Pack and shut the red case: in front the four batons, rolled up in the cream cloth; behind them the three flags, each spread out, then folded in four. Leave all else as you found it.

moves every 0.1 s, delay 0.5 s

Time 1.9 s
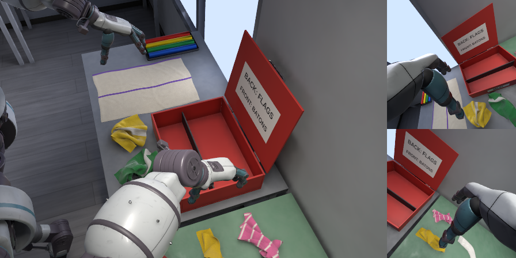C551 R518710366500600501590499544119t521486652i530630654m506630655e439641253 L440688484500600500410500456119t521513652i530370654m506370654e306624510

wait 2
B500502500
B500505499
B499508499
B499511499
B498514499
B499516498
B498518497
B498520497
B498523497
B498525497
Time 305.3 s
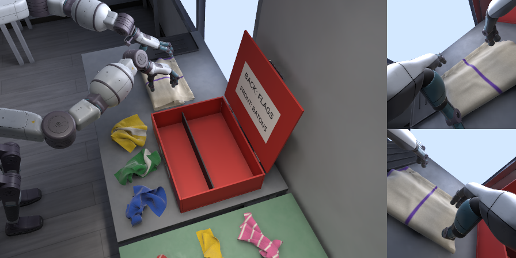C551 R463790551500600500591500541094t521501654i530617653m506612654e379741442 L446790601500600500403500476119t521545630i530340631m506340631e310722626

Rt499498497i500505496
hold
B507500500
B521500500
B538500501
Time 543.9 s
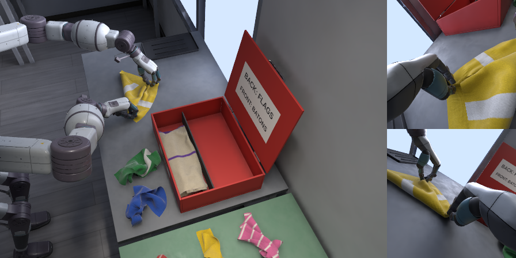C551 R425805515527594522586466539000t517557650i529565654m506566653e409712392 L443807575501600500405501530000t522449651i530430653m506428653e307743600

Lt503479491i499515494
L500500500t503479491i500516494
hold
Lt503478491i500517494
L500500500m501505498
hold
Lt503478490i499518493
Lt503477490m500506498
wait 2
L501501500
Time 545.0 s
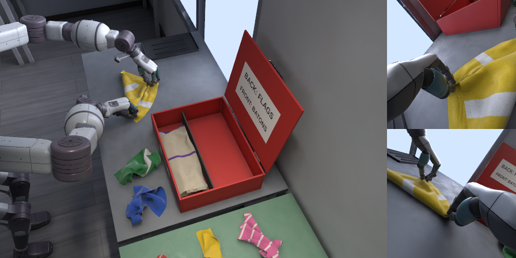C551 R425805515528594522586466539000t517557650i529565654m506566653e409712392 L443806575501600500405501530000t522448651i529430654m506433652e307743600

Li500519493
hold
Lt503476490
Lt503475489m501506497
hold
L499499499
L499495497
L499492497e499493503
L499490497
L498490497
L498491497
L499493498
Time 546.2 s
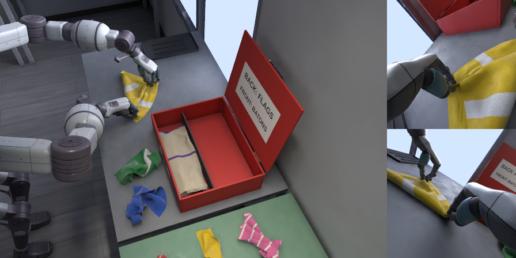C551 R425805515527594522586466539000t517557650i529565654m506566653e409712392 L443806575501600500405501530000t522448651i531431654m506434652e307743600

hold
hold
hold
R500495498500498500500 L496496499500499500500
R499490495500497499500 L492492498500497500500
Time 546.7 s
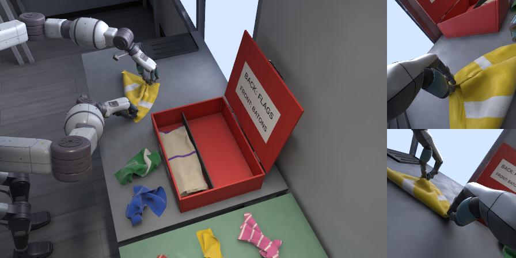C551 R425805515528594522586466539000t517557650i529565654m506566653e409712392 L442801573501600500405501530000t522448651i531431654m506434652e306740601

R498485493501496499500e499488488 L489488498500495499500
R497484493500495499500e499486487 L488487497500495499500
R498481493500494499500e499483484 L487486497500495499500
R498481492500493499500e498484483 L486485496500494500500
R498479491500493499500e497483481 L485484496500493500500
R498476491500493499500e496482480 L485481496500493499500
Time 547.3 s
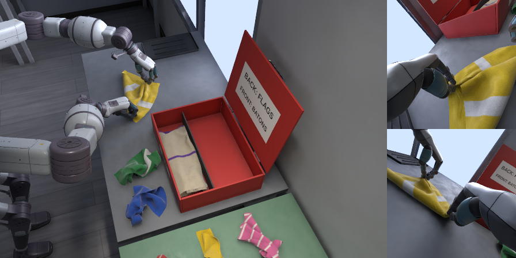C551 R425802514527593523584465541000t517557650i529565654m506566653e409710389 L440798572501600500404501527000t522448651i531431654m506434652e304739603

R497476491500492499500e496480478 L482482495500493499500
R497476491500492499500e495481479 L482481495500493500500
R497475491500492499500e494481479 L481481494500493500500
R498472491501492499500e493479478 L482478494500492499500m500506498
R497475490500491499500e493478478 L480482493500492499500
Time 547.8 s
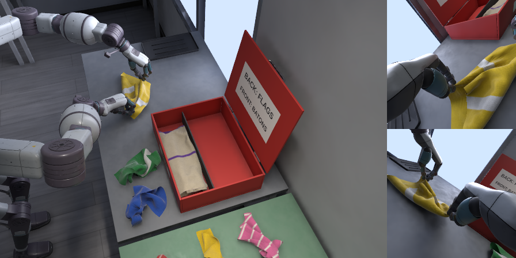C551 R424791510527593526578464551000t517557650i529565654m506566653e408701380 L433790570503600500401503516000t522448651i531431654m506434652e296735607

R497474490500491499500e491480478 L480480493500492499500
R498471492500491498500e491478478 L481476493500492499500t503475489i498519492e491493503
R498472492500492499500e490478480 L481477493500492499500e487489505
R498476491500492499500e490480481 L480482492500492500500
R498473492500492499500 L481480493500492500500
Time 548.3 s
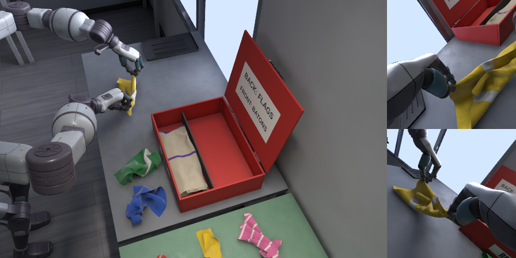C551 R422779506525592530569462561000t517557650i529565654m506566653e405692369 L423781567504600501400504503000t522448651i531431654m506435652e288732611

R498474493500491499500 L481480492500492500500
R498475493500492499500 L481480492500492499500
R498477493500492499500e489479486 L482481492500492499500
R498476494500493499500 L483482492500493500500
R499477495500493499500 L484483493500494500500
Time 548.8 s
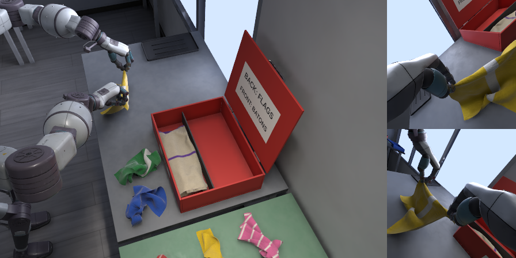C551 R421765502523591533559460570000t517557650i529564654m506566653e400681359 L413770564506600501401506489000t521448651i529430654m506435653e282728613

R498481495500493499500e491488490 L485485493500494500500
R499481496500494499500e492493488 L486485493500494500500
R499482496500494499500e492492490 L488486493500495500500
R499485496500495500500e493492493 L489488494500495500500
R499486497500496500500e494492495 L490490495500496500500
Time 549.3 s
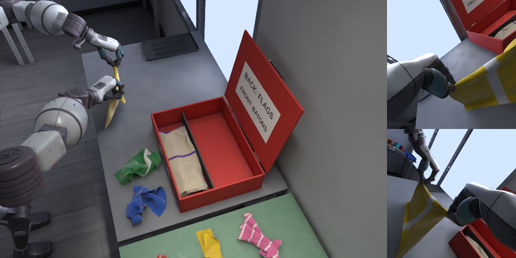C551 R419753499521591536548458577000t517557650i529564654m506566653e395671352 L404761560507600502403508476000t521448651i529430654m506435653e278725614

L494494497
R500497500500499500500 L498498499500499500500
hold
hold
hold
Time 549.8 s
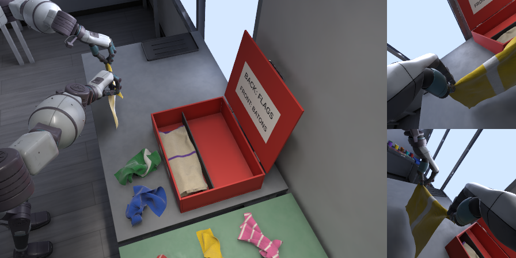C551 R419744497519591538540458581000t517557650i529564654m506566653e391667347 L398754557508600502406508468000t521448651i529430654m506435653e277723615

hold
hold
hold
hold
hold
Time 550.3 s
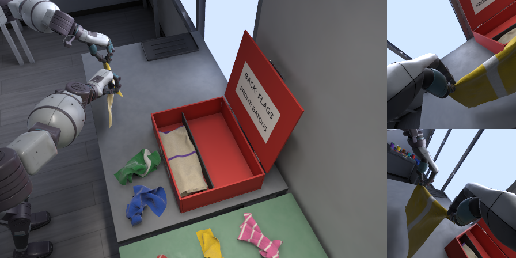C551 R419744497518591538540458582000t517557650i529564654m506566653e391667347 L398754557508600502406508467000t521447651i529430654m506435653e277722615

hold
hold
hold
hold
hold
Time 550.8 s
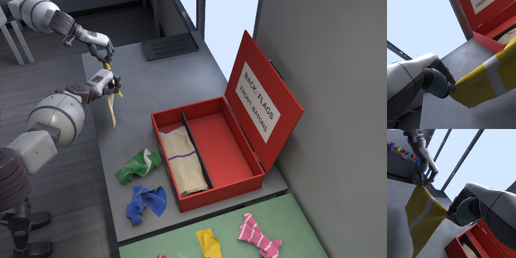C551 R419744497518591538540458582000t517557650i529564654m506566653e391667347 L398754557508600502406508467000t521447651i529430654m506435653e277722615

hold
hold
hold
hold
hold
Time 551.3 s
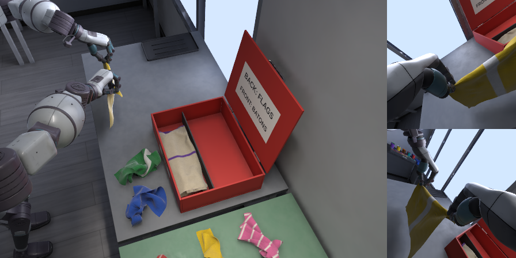C551 R419744497518591538540458582000t517557650i529564654m506566653e391667347 L398754557508600502406508467000t521447651i529430654m506435653e277722615

hold
hold
hold
hold
hold
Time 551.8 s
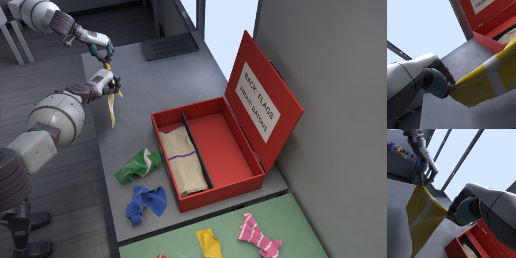C551 R419744497518591538540458581000t517557650i529564654m506566653e391667347 L398754557508600502406508467000t521447651i529430654m506435653e277722615

B498500500
B490503500
B477509500
B462515500
B450520500
B443522501
B442523501
B446521500
B455518500
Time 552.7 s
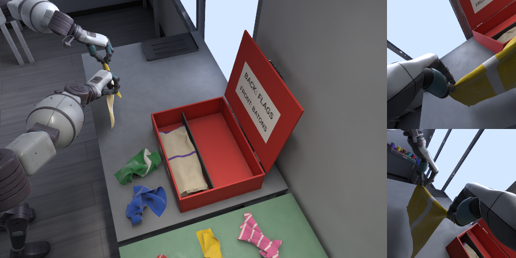C551 R414745497517591538540458581000t517557650i529564654m506566653e383667347 L393755556507600503406508467000t521447651i529430654m506435653e269722615

B467513500
R503502500500499500500 B482507500
hold
R505503499
hold
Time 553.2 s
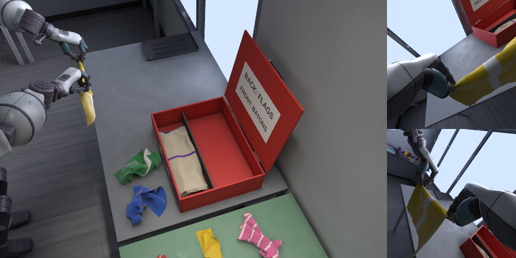C551 R383743498519591538540458582000t517557650i529564654m506566653e354667348 L362753558508600502406509467000t521447651i529430654m506435653e239722616

hold
hold
hold
hold
hold
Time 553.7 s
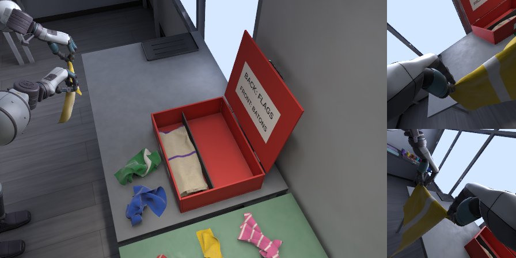C551 R377744498518591538539458582000t517557650i529564654m506566653e349667348 L356754558508600502406508467000t521447651i528430654m506435653e235722616

hold
hold
hold
R500511500500499500500 L500509500
R502522501 L502520500
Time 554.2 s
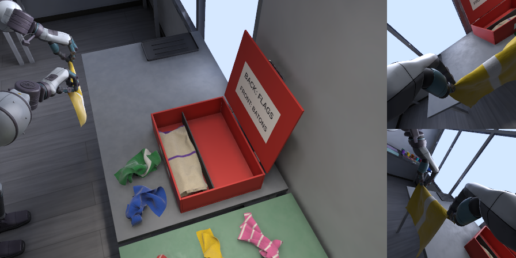C551 R376744498518591538539458582000t517557650i529564654m506566653e349667349 L355754558508600502406509467000t521447651i528430654m506435653e234722616

R504531501500498500500 L504527500500500500500
R506529502500498500500 L505526501500500499500
R507528502500498500500 L506524502
R508527503500498500500e508522506 L507523502
R509527504e508522507 L509522503501500499500
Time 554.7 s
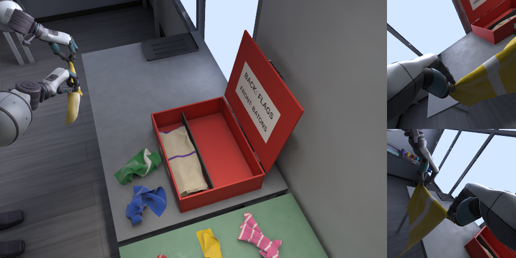C551 R376746498518591538538458582000t517557650i529564654m506566653e350671349 L355756558508600503406509467000t521447651i528430654m506435653e234724616

R512526504501498500500e507521506 L512522504
R515525505501498500500 L514521505
R517524505500498500500 L515520505500500499500
R518521506500498500500 L516518505e508506497
R518520507 L517516506e509505497
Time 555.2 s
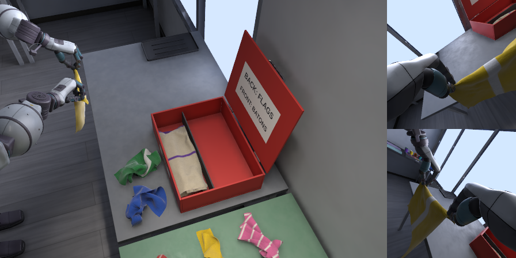C551 R379761500517591538536458583000t517557650i529564654m506566653e355682351 L358768559509600503406509467000t521447651i528430654m506435653e235729615

R519519508500498500500 L519515507e511505496
R521519508 L520514507
R523518507500498500500 L520513507500500499500
R523517508 L520513507
R524514508501498499500 L521511507501500498500
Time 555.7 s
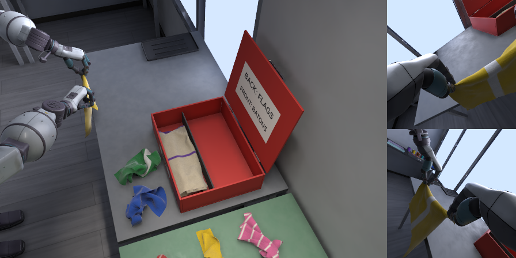C551 R387772502515591539533458584000t516557650i529564654m506566653e358691355 L366778561510599503406510467000t521448651i528430654m506435653e239733614

R523513508 L521511507
R524513508500498500500 L521510508
R525512509 L522509507
R526511510500498500500 L522508508e514502495
R525512509 L522509507
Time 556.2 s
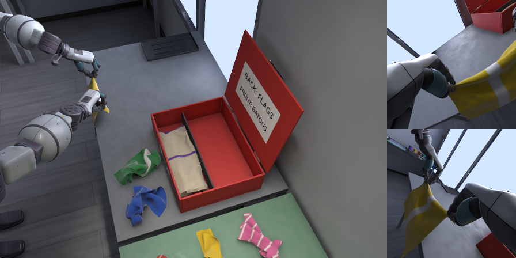C551 R398781506514591539531458585000t516557650i529564654m506566653e361696362 L376785565510599503406511467000t521448651i528430654m506435653e245737611

R525511509500498499500 L522508508
R525510508 L522507507501500499500
R526509509500498500500 L522506508501500498500
R526509509 L523507508
R527509509500498500500 L523507509
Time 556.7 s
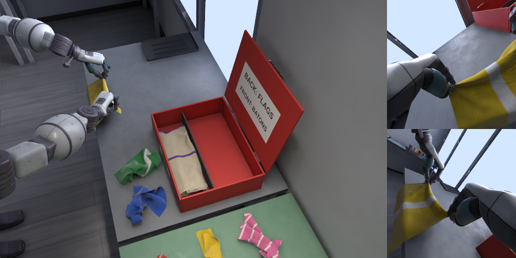C551 R411788511513591540528458586000t516557650i529564654m506566653e364699372 L387790569511599504406512467000t521448651i528430654m506435653e252739608

R525508509 L521506507e515501493
R516505506 L514503505e509499496
R506502502500500499500
hold
hold
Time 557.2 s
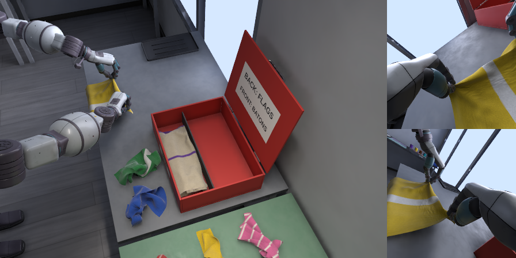C551 R423792515512591540526458587000t516557650i529564654m506566653e366702383 L398793573512599505406513467000t521448651i528430654m506435653e260742604

L499500500500500499500
L500501500
hold
hold
hold
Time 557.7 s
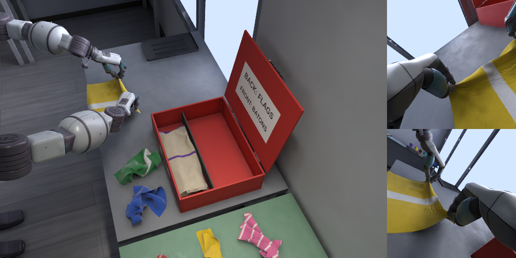C551 R429794517512591541524458587000t516557650i529564654m506566653e367703387 L403794574513599505406514467000t521448651i528430654m506435653e262741603

R499499500 L500499500
L500499500
hold
hold
hold
R501500500501500500500 L499498500502500494500
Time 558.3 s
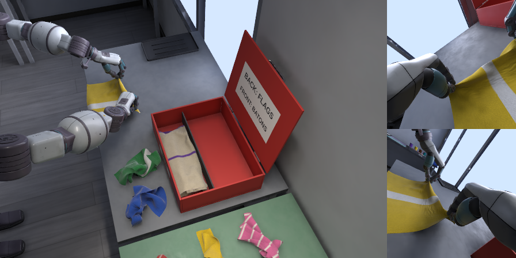C551 R429794517512591541524458587000t516557650i529564654m506566653e367703387 L403794574513599505407514468000t521448651i528430654m506435653e262742603

R501500500502500500500 L497497500505499487500
R501500500503500499500 L495497499506500483500
R500499500503499499500 L496496499506500482500
R501500500503499499500 L497496499506500482500
R502499500503500499500 L497497499507500482500e479518500
R501500500503500499500 L496498499507500482500
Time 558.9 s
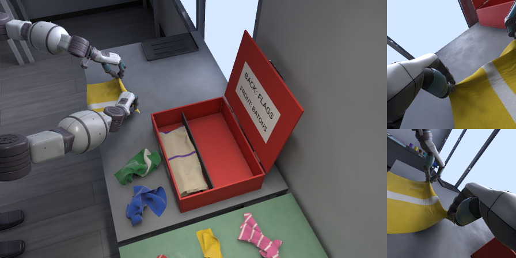C551 R429794517512590541525457587000t516557650i529564654m506566653e367704386 L403794574518598506407519468000t521448651i528430654m506435653e259743604

R501499500503500499500 L497496499507500481500
R501499500503500500500 L497497499506500481500
R501500500503500500500 L497498499506500482500
R501499500503500499500 L497498499506500482500e485526491
R501500500503500499500 L497498499506500483500
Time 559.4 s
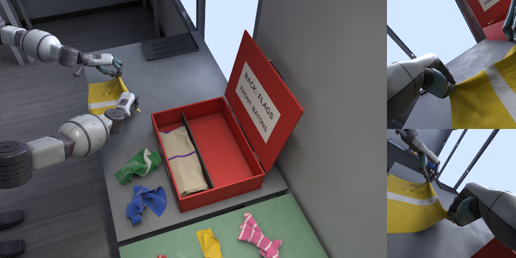C551 R430794517513588546524453585000t516557650i529564654m506566653e366710383 L402791574546587517418549471000t521448651i528430654m506435653e249752604

L498499499505500488500
hold
hold
L500501501
hold
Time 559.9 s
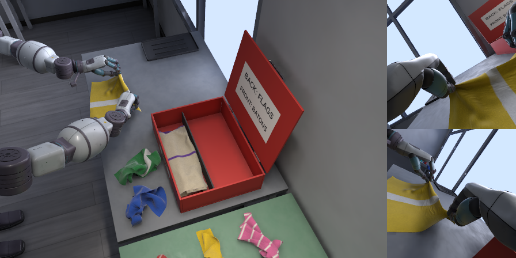C551 R430793517514586550523448582000t516557650i529564654m506566653e366715380 L402788574570568524436574477000t521448652i528430654m506435653e241764601

hold
hold
hold
hold
R499502500 L498503499
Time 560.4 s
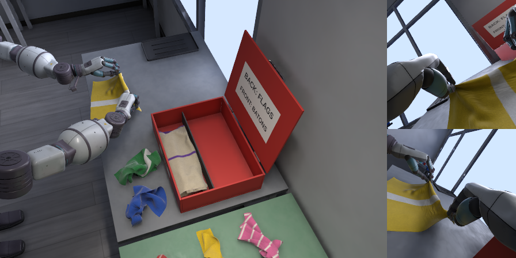C551 R430793518515585551523447582000t516557650i529564654m506566653e365716380 L402788574574561526442579480000t521448652i528430654m506435653e240767599

R498505499 L497507498
R497507499 L495509498
R497506499 L495509499
R497506499 L494508498
R497506499 L493508498
